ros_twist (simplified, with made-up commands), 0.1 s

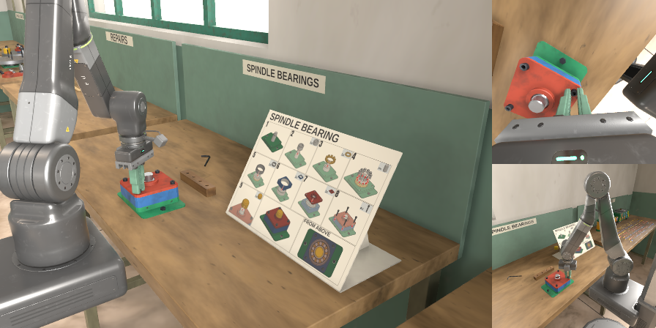R 316 165 71, -1 0 -100, -81 -59 0, 12. Base. Camera -71 -929 576, 52 77 -37, 83 -56 -2

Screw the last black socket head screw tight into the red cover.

twist: {linear: {x: 0.002, y: 0.004, z: -0.001}, angular: {x: 0.01, y: -0.02, z: -2.16}}
gripper: {position: 0.000}
cmd_vel: {linear: {x: 0.000, y: 0.000}, angular: {z: 0.00}}
